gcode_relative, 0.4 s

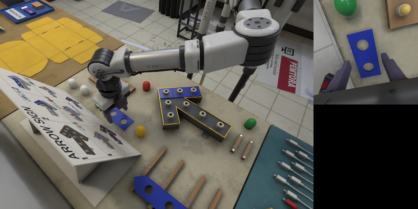R 793 -112 32, 0 1 -100, -100 -1 0, 63. Base. Camera 977 205 548, -48 -36 -80, -64 77 4

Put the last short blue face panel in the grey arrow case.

G91 G1 X-0.3 Y-0.7 Z-14.9 A0.0 B0.0 C0.5 S63.7
